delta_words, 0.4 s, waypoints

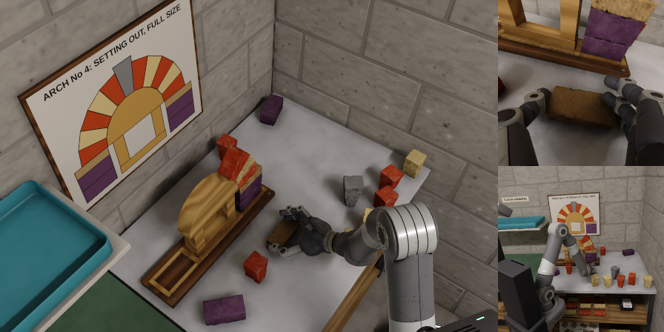R 99 1336 839, -72 48 50, 50 -13 85, 87, tips 0 -64 176, 30 46 178, 0 47 178, -30 70 178. Base. Camera 1376, 0 77 64, 100 1 0

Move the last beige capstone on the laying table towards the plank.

R down 2 tipnear 1 open 43t500487500i500527500m500531499r500511501
